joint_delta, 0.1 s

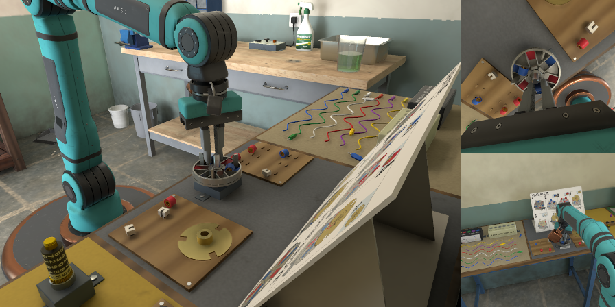R joints 7 0 103 0 77 -151, 647 -75 66, 0 0 -100, -59 -81 0, 13. Camera 1003 -559 371, -49 75 -45, 85 53 -3

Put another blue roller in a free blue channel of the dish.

R500501502500497500496
